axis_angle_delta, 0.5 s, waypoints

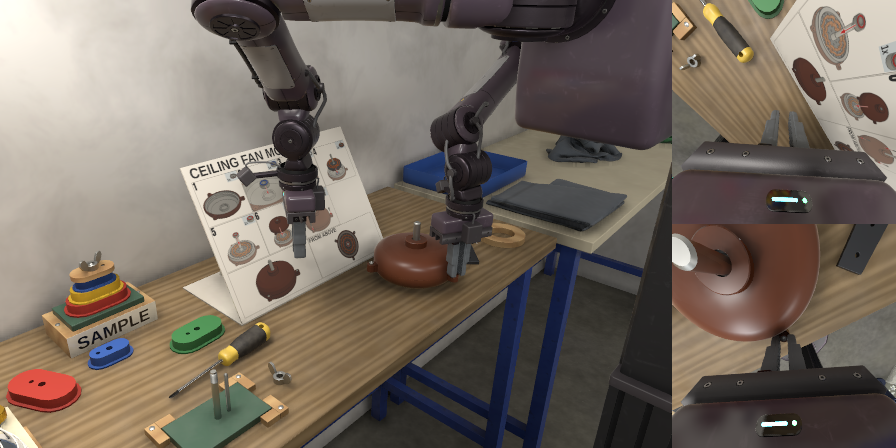R 288 -59 51, 1 0 -100, -40 -91 0, 10. L 453 208 132, 0 -1 -100, 81 -59 1, 13. Base. Camera -215 796 577, 64 -65 -41, -71 -70 1

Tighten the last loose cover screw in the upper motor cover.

right position: -0.1 -0.3 0.0; rotation: 0.00 0.00 1.00 30.5; gripper: 1.3
left position: 0.0 0.0 0.0
base: 0.0 0.0 0.0
